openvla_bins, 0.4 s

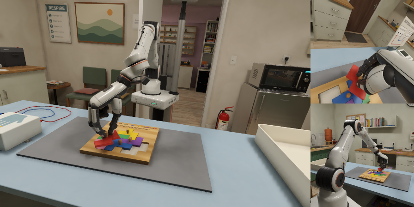R -187 108 607, -3 97 26, -87 10 -48, 3, tips 21 55 176, 34 82 178, 9 77 177, -14 58 87, -31 57 79. Base. Camera 404, 7 -94 -32

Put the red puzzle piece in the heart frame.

195 133 133 121 218 148 1 128 128 128 128 128 128 128 128 128 128 128 128 128 128 128 128 128 128
